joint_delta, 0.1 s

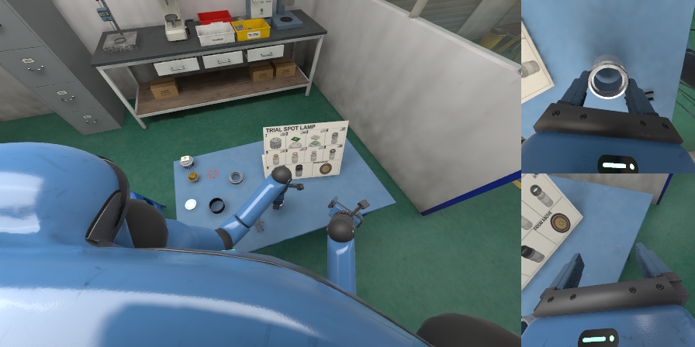R joints -12 -21 127 -29 -65 -143, 452 -237 159, 70 -30 -64, -39 -92 0, 94. L joints -25 6 100 0 -106 124, 432 49 75, 0 0 -100, -99 -16 0, 66. Torso joints 788. Base. Camera 96 20 849, 50 16 -85, 31 -95 0

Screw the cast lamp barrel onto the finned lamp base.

R499500500499500501500 L572476563499478527490 B500500500
